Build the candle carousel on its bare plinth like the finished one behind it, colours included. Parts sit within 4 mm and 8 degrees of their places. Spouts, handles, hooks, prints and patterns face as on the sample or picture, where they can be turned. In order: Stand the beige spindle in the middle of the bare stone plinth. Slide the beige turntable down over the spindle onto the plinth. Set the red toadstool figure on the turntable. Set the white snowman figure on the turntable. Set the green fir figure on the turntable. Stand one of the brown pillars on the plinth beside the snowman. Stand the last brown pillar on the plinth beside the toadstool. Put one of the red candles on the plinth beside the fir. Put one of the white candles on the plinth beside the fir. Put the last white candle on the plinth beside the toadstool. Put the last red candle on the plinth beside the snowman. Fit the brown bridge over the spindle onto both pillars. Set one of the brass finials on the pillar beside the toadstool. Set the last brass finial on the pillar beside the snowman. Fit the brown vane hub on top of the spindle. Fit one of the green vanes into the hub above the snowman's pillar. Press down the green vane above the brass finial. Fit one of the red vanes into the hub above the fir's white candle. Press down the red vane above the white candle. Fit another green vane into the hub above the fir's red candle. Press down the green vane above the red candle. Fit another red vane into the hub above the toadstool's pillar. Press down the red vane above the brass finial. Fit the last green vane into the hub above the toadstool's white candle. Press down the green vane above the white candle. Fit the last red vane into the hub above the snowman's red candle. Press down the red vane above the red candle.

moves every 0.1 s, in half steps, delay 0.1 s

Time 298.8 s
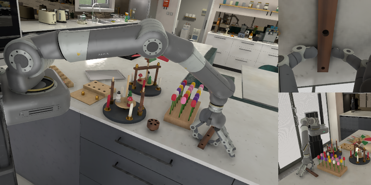C525 R599644434503600498582496442027t500473658i530619662m500523660r470625657e512531409

Rt500508496i500502498m500485492r500494505
Rt500515492i500498502m500475485r500493506
Rt500517491i500493505m500474483r500493506
Rt500518491i500493505m500473484r500492506
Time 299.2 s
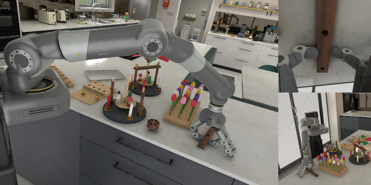C525 R599644433503600498582496442023t500474657i530618663m500520659r470620661e512531409

Ri500493505r500492506
Ri500492505r500492506
R500500500i500492505r500492505
Ri500492505m500472484r500492505
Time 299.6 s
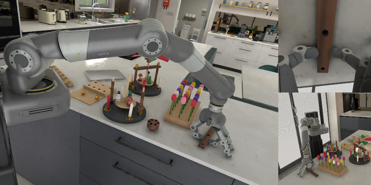C525 R599644433504600498582496442022t500475657i530611668m500520659r470612667e512530409

R497496501i500492505r500492505
R497488501i500492505r500492505
R499476502i500493504r500492505
R502466501
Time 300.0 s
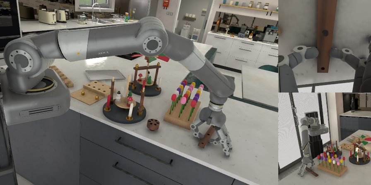C525 R599642433504600498582495442022t500474657i530603673m500520659r470604672e512529409

R500468500i500497502
R500478500i500497501
hold
hold
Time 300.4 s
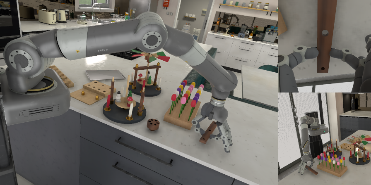C525 R599637434504600498582496442022t500474657i530599675m500520659r470600675e511526409

Ri500497501
hold
R498496499
R498484499
R500468500
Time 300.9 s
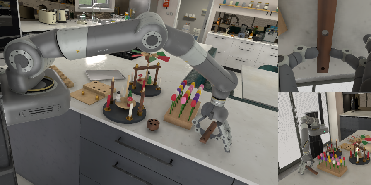C525 R599636433503600498582496442022t500474657i530596676m500520659r470600675e511526409

R496444502500502500500
R490422505500504500500
R476410511500510500500e472436496
R463408517500516500500e465430499
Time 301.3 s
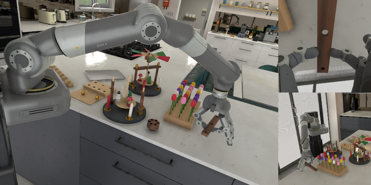C525 R598625434504600498581496441022t500474657i530596676m500520659r470600675e508518409

R450414523499522502500e456424505
R441420529499524502500
R434428534502528501500
R425438535502532501500
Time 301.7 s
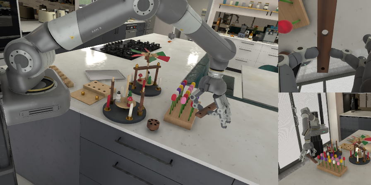C525 R588606439504600497571495429022t500474657i530596676m500520659r470600675e498501410

R420446537499532502500
R418450540501534503500
R416456543501536503500
R414462542499536502500
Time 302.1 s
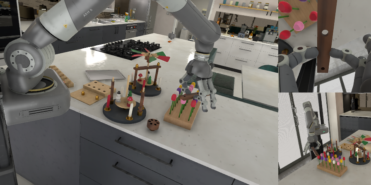C525 R571593447503600497551496414022t500474657i530596676m500520659r470600675e485485413

R413468544499536502500e440456512
R413470544502536501500
R412474541502534501500
R411478543501534503500
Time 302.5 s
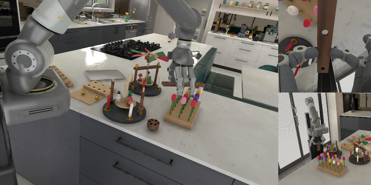C525 R551585457503600497525496403022t500474657i530596676m500520659r470600675e471475416

R410482545499536502500
R410486545499536502500
R410488545502534501500
R410490545502534501500
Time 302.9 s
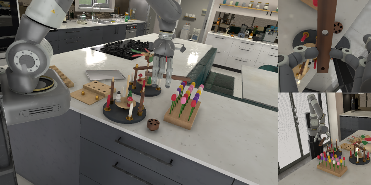C525 R531581466501600496498496400022t500474657i530596676m500520659r470600675e457468419

R407496545499534502500
R407500545499534502500
R407506545500532500500
R408512544500528500500
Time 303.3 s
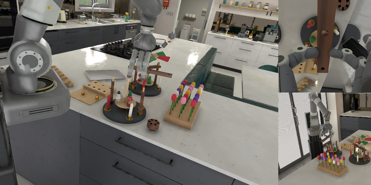C525 R511580476500600496471496404022t500474657i530596676m500520659r470600675e446464420

R418520540502522501500
R431530534502516501500
R456532522
R479526510
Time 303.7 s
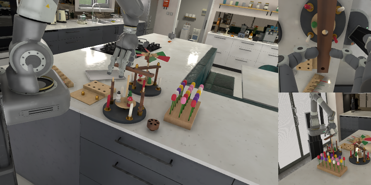C525 R492585485500600497455497411022t500474657i530596676m500520659r470600675e440463422

R493514503
hold
R500500500
hold
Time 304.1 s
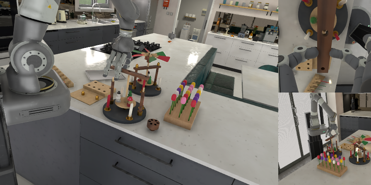C525 R489588486500600497454497411022t500474657i530596676m500520659r470600675e441463423

hold
R502504501498502499500
R502510501
R502512501
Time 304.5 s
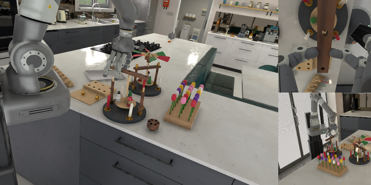C525 R490589487500600496454497411022t500474657i530596676m500520659r470600675e441464424

R500512500
R498510499
R498510499
R500514500e512504500
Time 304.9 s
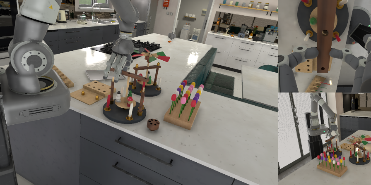C525 R490592487500600496454497411022t500474657i530596676m500520659r470600675e443464425

R500518500
R501522498
R500522500
R500516500
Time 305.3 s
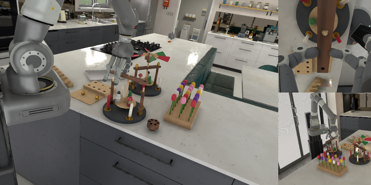C525 R490596487500600496454496411022t500474657i530596676m500520659r470600675e446465426

R501510498
hold
hold
hold
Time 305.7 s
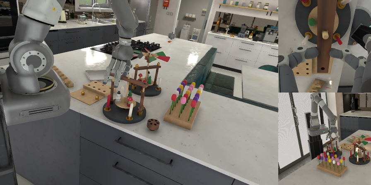C525 R490598487500600496454497411022t500474657i530596676m500520659r470600675e447466427

R497506501
R497510501501500498500
R498512499
R500510500
R500510500
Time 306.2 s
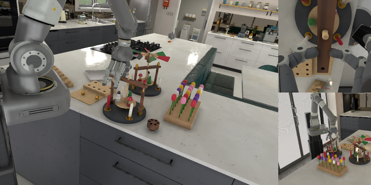C525 R489600487501600497454497411022t500474657i530596676m500520659r470600675e447466427

R501514498
R500522500
R502526501
R500522500
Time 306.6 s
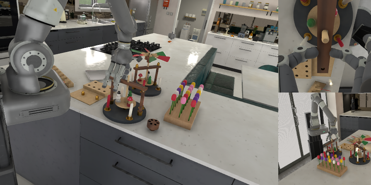C525 R489604487501600497454497411022t500474657i530596676m500520659r470600675e449467429

R500514500
hold
hold
hold
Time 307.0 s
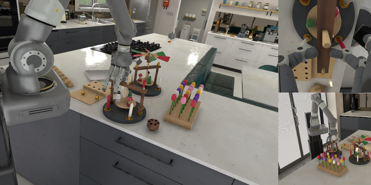C525 R490607487501600497454497411022t500475657i530596676m500520659r470600675e451468430

R498500499t500513494m500478489
Rt500505498m500492497
Rt500499500m500500501
Rt500498500m500501500
Rt500497500m500502500
Rt500496500m500503499
Rt500492501i500514492m500510500r500512493
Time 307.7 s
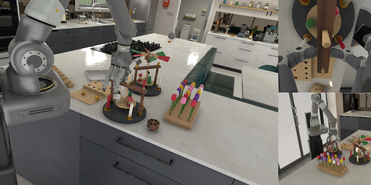C525 R489607487501600497454497411028t500472657i530596676m500523660r470600675e451468430

Ri500517491m500509500r500514491
Rt500497501i500517490m500506501r500512492
Ri500515490r500513490
Rt500501500i500512490r500514489
